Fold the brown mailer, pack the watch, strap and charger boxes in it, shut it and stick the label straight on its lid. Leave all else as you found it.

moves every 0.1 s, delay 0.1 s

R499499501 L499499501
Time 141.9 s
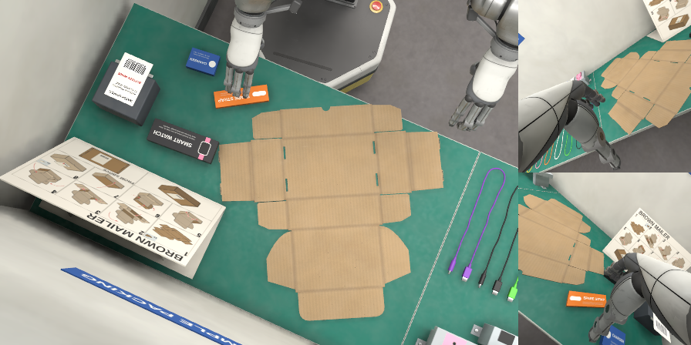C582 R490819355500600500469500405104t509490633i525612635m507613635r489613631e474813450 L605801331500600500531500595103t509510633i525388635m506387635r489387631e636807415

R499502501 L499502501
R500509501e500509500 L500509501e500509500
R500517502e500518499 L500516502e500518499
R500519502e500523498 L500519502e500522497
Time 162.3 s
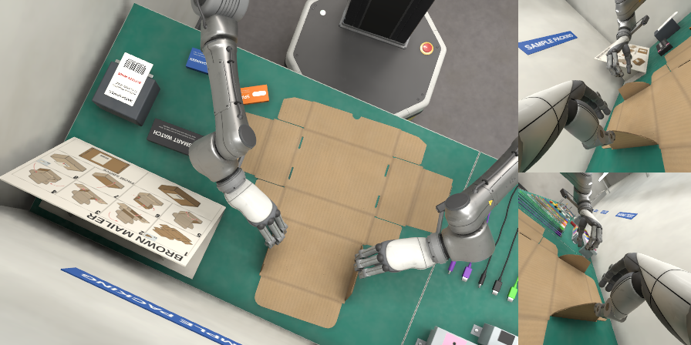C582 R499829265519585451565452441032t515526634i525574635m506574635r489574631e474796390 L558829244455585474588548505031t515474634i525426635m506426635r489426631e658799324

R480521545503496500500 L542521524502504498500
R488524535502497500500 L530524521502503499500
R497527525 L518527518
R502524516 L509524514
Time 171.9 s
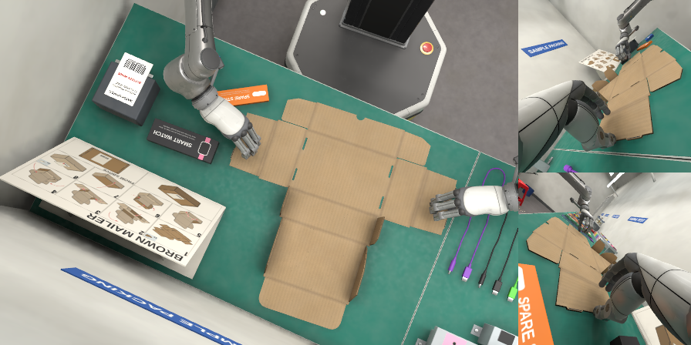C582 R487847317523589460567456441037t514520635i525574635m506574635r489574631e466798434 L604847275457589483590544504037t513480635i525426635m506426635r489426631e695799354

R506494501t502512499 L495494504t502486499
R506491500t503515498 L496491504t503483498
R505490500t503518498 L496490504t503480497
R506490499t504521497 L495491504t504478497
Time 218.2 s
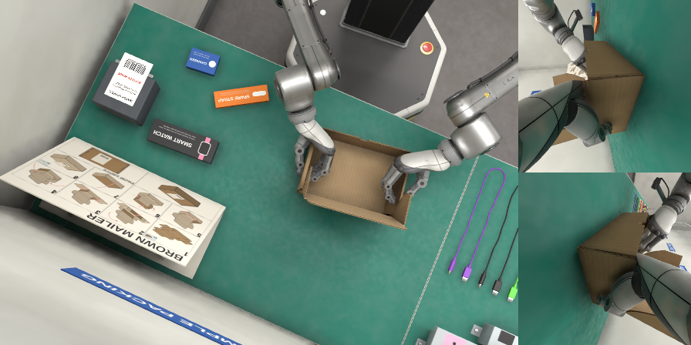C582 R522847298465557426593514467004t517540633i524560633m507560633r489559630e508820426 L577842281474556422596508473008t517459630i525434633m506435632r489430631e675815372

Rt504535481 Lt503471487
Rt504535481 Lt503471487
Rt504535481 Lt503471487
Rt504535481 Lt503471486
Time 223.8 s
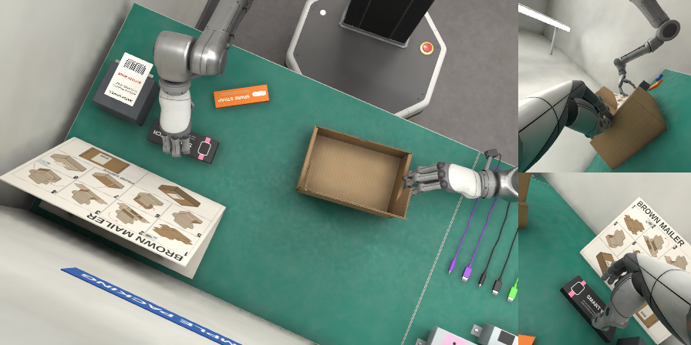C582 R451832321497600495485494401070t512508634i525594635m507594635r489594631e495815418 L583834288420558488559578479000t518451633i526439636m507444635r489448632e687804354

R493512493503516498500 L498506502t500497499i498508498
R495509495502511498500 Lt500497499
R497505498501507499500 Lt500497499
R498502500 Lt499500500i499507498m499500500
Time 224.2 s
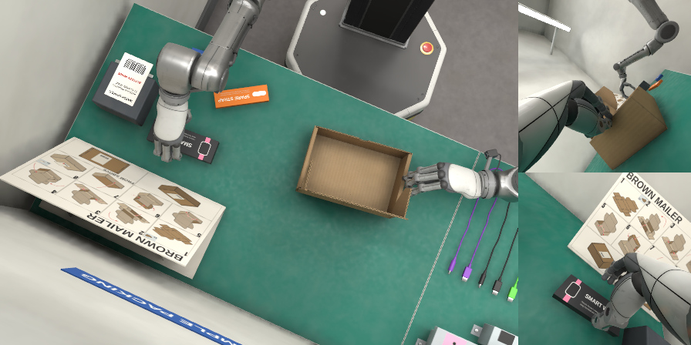C582 R448837318500600499466499406070t512508634i525594635m507594635r489594631e499816411 L583835289420558488559578479000t518451633i525438637m507444635r489448632e687805354

hold
R500500500
Lt500496499i499509497m500501499
Lt500496499
Lt500497499
R498500501 Lt499500500i499507498m501500500
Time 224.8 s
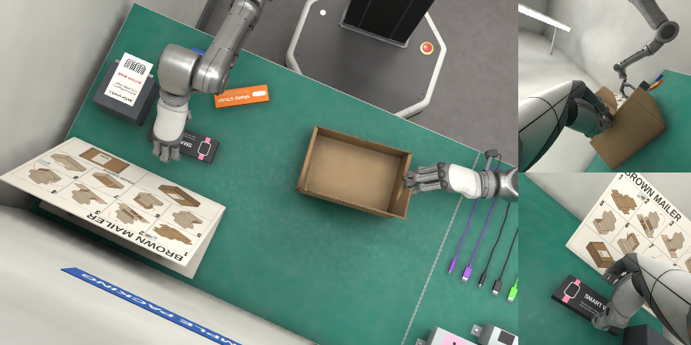C582 R448837318500600499464499407070t512508634i525594635m507594635r489594631e500816411 L583835289419558488559578479000t518451633i525439637m506444635r489448632e687805354

hold
hold
hold
Re495499502
Re479495513
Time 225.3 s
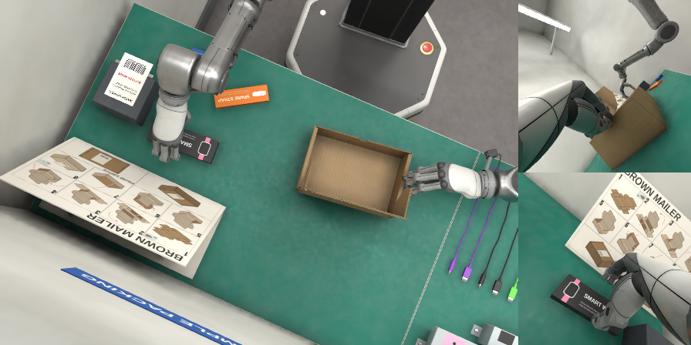C582 R448837318500600499464499407070t512508634i525594635m507594635r489594631e500816411 L583835289420558488559578479000t518452633i525438637m507443635r489448632e687805354

Re464490523
R499500501e456485527
Re454481525
Re454476523
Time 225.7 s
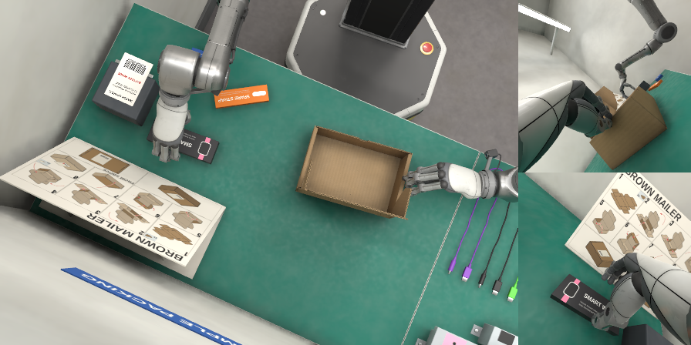C582 R448837318499600499464499407070t512508634i525594635m507594635r489594631e488813419 L583835289419558488559578479000t518452633i525438637m507443635r489448632e687805354

Re455473520
Re457470517
Re458467513
Re463467509
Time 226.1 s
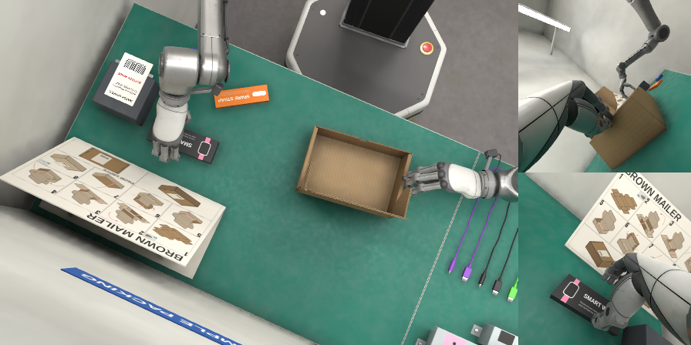C582 R448837318499600499464499407070t512508634i525594635m507594635r489594631e470802428 L583835289420558488559578479000t518452633i525438637m507443635r489448632e687805354

R500500501500500499500
Re491491501
hold
hold
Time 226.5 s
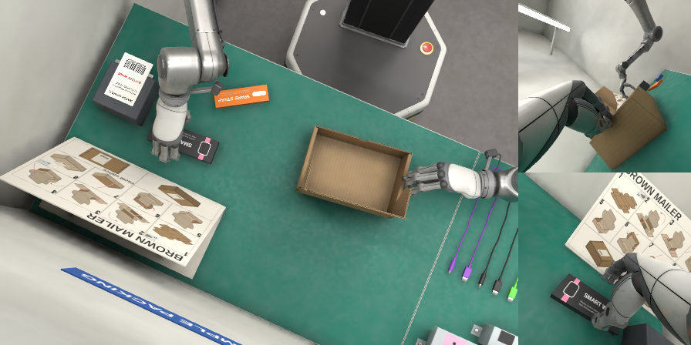C582 R448837318500600499464499407070t512508634i525594635m507594635r489594631e461794430 L583835289420558488559578479000t518452633i525438637m507443635r489448632e687805354

hold
R500509501
R500519501
R500527502501501500500
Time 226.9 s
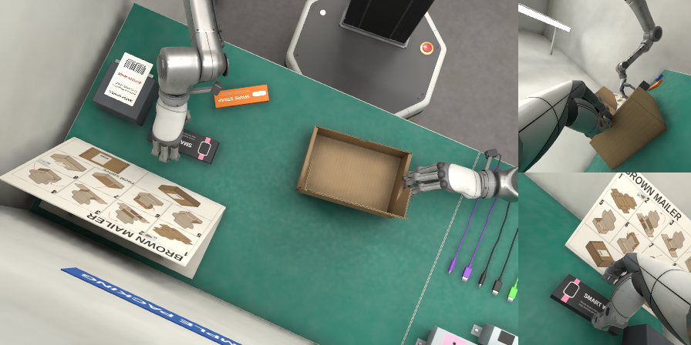C582 R448838318500600499464499407070t512508634i525594635m507594635r489594631e461793430 L583835289420558488559578479000t518452633i525438637m507443635r489448632e687805354

R501527501
R501522501
R500514500
R499507501
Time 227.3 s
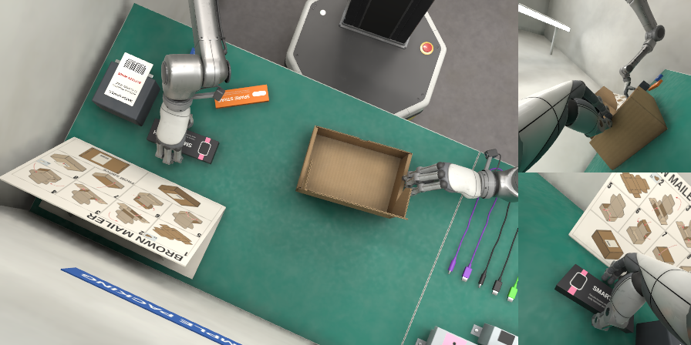C582 R448849319500600500463500407070t512508634i525594635m507594635r489594631e465797430 L583835289420558488559578479000t518452633i525438637m507443635r489448632e687805354

hold
hold
Rt500502500i500497500m500498500r500498500
Rt501505500i500494500m500495500r500495500
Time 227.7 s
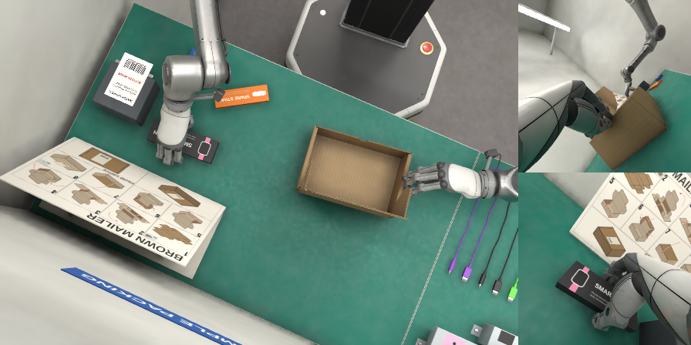C582 R448851319500600500463500407070t512508634i525594635m507594635r489594631e465798430 L583835289420558488559578479000t518452633i525438637m507443635r489448632e687805354

hold
Rt501504500i500495500m500495500r500495500
Rt501504500i500495500m500495500r500495500
Rt501504500i500495500m500495500r500495500
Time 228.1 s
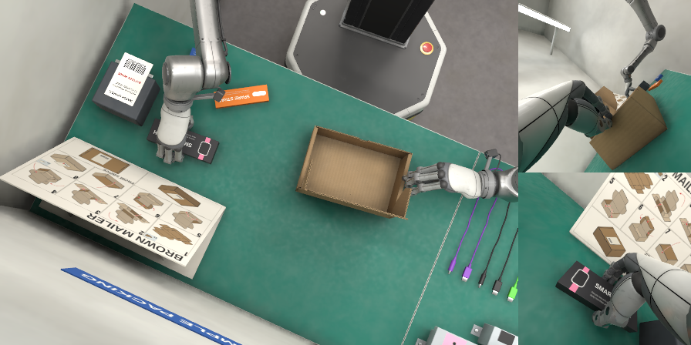C582 R448851319500600500463500407059t512513634i525587635m507588635r489589631e465798430 L583835289420558488559578479000t518452633i525438637m507443635r489448632e687805354

Rt501504500i500499500m500495500r500495500
Rt500499500i500501500m500499500r500495500
Rt500505500i500498500r500499500
Rt501511499i500494500m500499500r500499500
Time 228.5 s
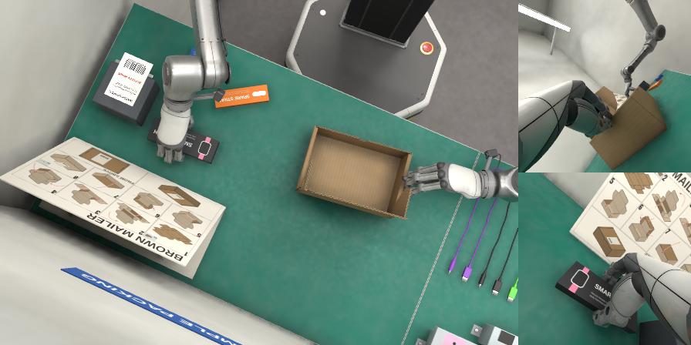C582 R448851319500600500463500407057t512513634i525586635m507585635r489584631e465798430 L583835289420558488559578479000t518452633i525438637m507443635r489448632e687805354

R500499500t501515498i499492499m500497499r500498500
R500495500t501513498
R500489500t501513499i499492499m500495499r500497499
R502479500t501513498r500497499
R506471501501501499500t500513499
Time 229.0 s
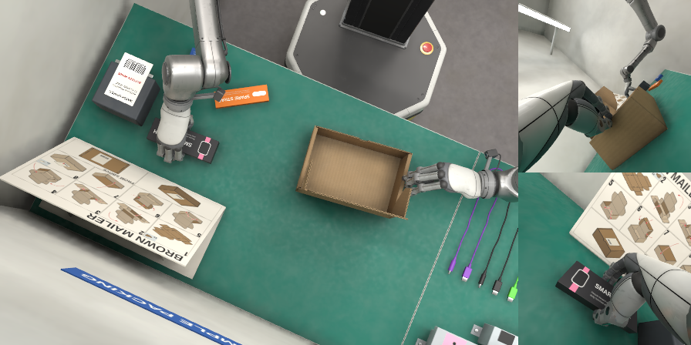C582 R448849319500600500463500407053t513515634i525584635m507585635r489584632e465797430 L583835289420558488559578479000t518452633i525438637m507443635r489448632e687805354

R518469503503502496500t501514498
R531472505506503493500t500514499
R541476507508504491500t500514498
R548478508509504489500t500514498
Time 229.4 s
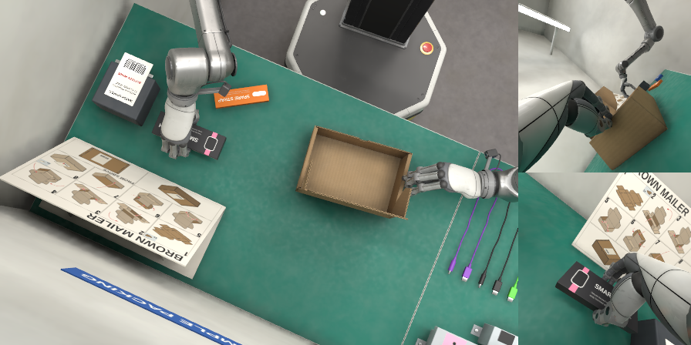C582 R455837320505600503461505408053t513515634i525584635m507584635r489584631e463795429 L583835289420558488559578479000t518452633i525438637m507443635r489448632e687805354

R551479509509504489500t500514498
R552480509508504490500t500514498
R555484510505501494500t500514499
R557489510501498499500t500514499
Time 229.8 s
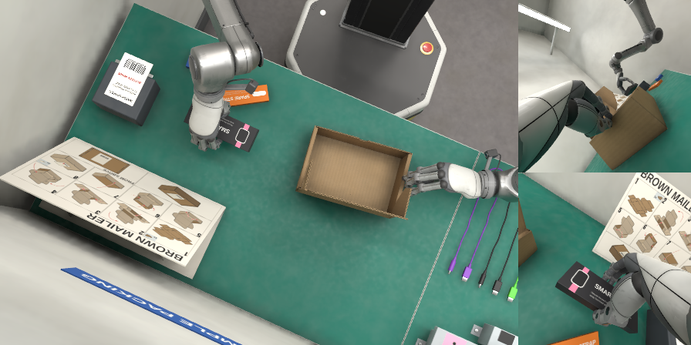C582 R475829323519597513457521412053t513515634i525584635m507584635r489584631e465798424 L583835289420558488559578479000t518452633i525438637m507443635r489448632e687805354

R559494510496494505500t500514498e517513497
R559497511492492509500t500514498e519515500
R559499511491491510500t500514498e522516500
R559500509491492509500t500514498e525517496
